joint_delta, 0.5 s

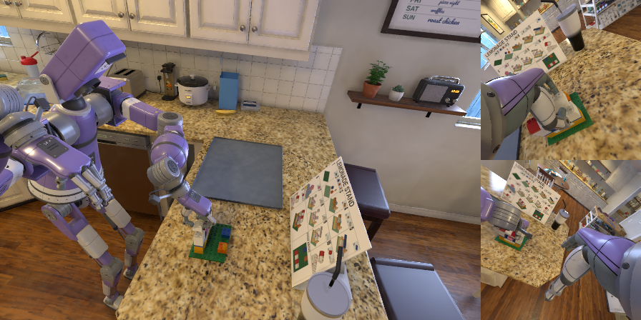R joints 104 71 -29 115 -93 113 -144, 382 -334 388, 0 0 -100, 100 0 0, 96, tips 15 -12 123, 21 106 124, 4 106 125, -13 107 122. L joints 104 -8 -87 65 47 -82 82, 573 -159 129, 2 -5 -100, -99 -11 -2, 16, tips 17 -25 107, 17 -67 108, 7 -45 62, -10 -43 55. Torso joints 484. Base. Camera 781 -641 782, -15 80 -58, 97 24 8

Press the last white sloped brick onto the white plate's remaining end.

L476511489509480531493485t500493495i501510496m500500500r500500500 B500500500
